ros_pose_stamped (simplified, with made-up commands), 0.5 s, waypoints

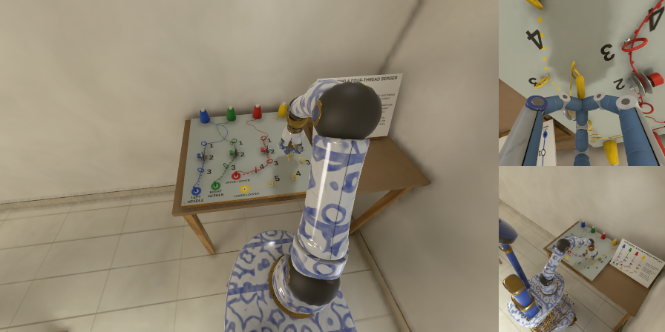R 562 -106 835, 20 -10 -98, 84 53 12, 0, tips 0 -8 133, 7 4 133, -7 4 132. Base. Head -6 51. Camera 15 142 1426, 62 -7 -78, -11 -99 0
pose: {position: {x: 0.5622, y: -0.1061, z: 0.8353}, orientation: {x: 0.485, y: 0.867, z: 0.005, w: 0.111}}
gripper: {position: 0.0000}
thumb: {thumb_x: 0.0000, thumb_y: -0.0078, thumb_z: 0.1325}
index: {index_x: 0.0074, index_y: 0.0037, index_z: 0.1326}
middle: {middle_x: -0.0065, middle_y: 0.0037, middle_z: 0.1321}
base: {forward: 0.0000, left: 0.0000, turn_left: 0.000}
head: {pan: -0.113, tilt: 0.897}

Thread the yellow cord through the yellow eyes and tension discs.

pose: {position: {x: 0.5754, y: -0.1102, z: 0.8360}, orientation: {x: 0.419, y: 0.895, z: 0.018, w: 0.156}}
thumb: {thumb_x: 0.0000, thumb_y: -0.0057, thumb_z: 0.1313}
index: {index_x: 0.0049, index_y: 0.0002, index_z: 0.1297}
middle: {middle_x: -0.0041, middle_y: 0.0023, middle_z: 0.1302}
base: {forward: -0.0001, left: 0.0001, turn_left: 0.000}
head: {pan: -0.111, tilt: 0.897}
